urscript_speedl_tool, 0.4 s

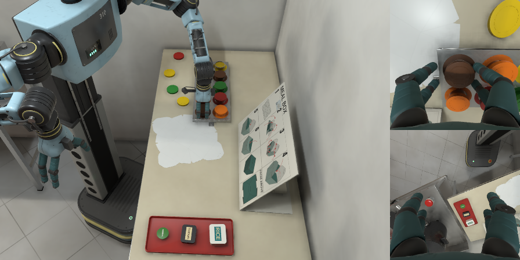R -351 761 524, 0 100 0, 44 0 90, 112, tips 19 -66 131, 19 66 131, -19 66 131, -19 -66 131. L 38 1087 1036, 0 100 0, 4 0 100, 63, tips 19 40 131, 19 -40 131, -19 -40 131, -19 40 131. Base. Camera 1134, 0 76 64, 100 0 0

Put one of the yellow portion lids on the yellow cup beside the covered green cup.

speedl(in_tool([0.000, 0.000, 0.000, 0.00, 0.00, 0.00]), a=5) # right
rq_move(0) # right
set_thumb([0.000, 0.000, 0.000]) # right
set_index([0.000, 0.000, 0.000]) # right
set_middle([0.000, 0.000, 0.000]) # right
set_ring([0.000, 0.000, 0.000]) # right
speedl(in_tool([0.005, 0.017, -0.052, 0.00, 0.00, 0.00]), a=5) # left
rq_move(108) # left
set_thumb([0.000, 0.000, 0.000]) # left
set_index([0.000, 0.000, 0.000]) # left
set_middle([0.000, 0.000, 0.000]) # left
set_ring([0.000, 0.000, 0.000]) # left
set_base([0.000, 0.000, 0.000])
